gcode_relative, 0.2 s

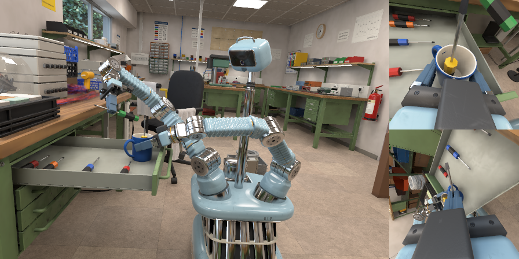R 243 -617 180, 67 22 -71, -45 -64 -62, 3. L 296 -482 61, -25 -88 -41, -96 28 0, 77. Camera 1245 -346 344, -97 6 -22, 4 100 8

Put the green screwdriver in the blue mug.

T1 G91 G1 X-1.4 Y20.2 Z31.7 A-5.7 B-8.1 C8.3 S0.2
T2 G91 G1 X0.0 Y0.0 Z0.0 A0.0 B0.0 C0.0 S67.2
